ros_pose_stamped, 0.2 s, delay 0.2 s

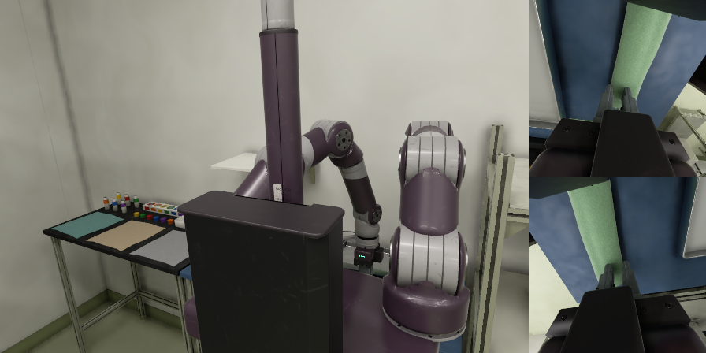R 437 -136 869, 0 1 -100, 100 -1 0, 18. L 437 5 869, 0 0 -100, -100 0 0, 18. Base. Camera -503 -240 1480, 82 51 -27, 51 -86 -6
right_pose: {position: {x: 0.4372, y: -0.1356, z: 0.8692}, orientation: {x: -0.709, y: -0.705, z: -0.003, w: 0.001}}
right_gripper: {position: 0.0184}
left_pose: {position: {x: 0.4367, y: 0.0052, z: 0.8686}, orientation: {x: 0.708, y: -0.707, z: -0.001, w: 0.000}}
left_gripper: {position: 0.0184}
base: {forward: 0.0000, left: 0.0000, turn_left: 0.000}

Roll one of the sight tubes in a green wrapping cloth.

right_pose: {position: {x: 0.4449, y: -0.1362, z: 0.8683}, orientation: {x: -0.709, y: -0.705, z: -0.003, w: 0.001}}
left_pose: {position: {x: 0.4435, y: 0.0056, z: 0.8677}, orientation: {x: 0.708, y: -0.707, z: -0.001, w: 0.000}}
base: {forward: 0.0000, left: -0.0001, turn_left: 0.000}
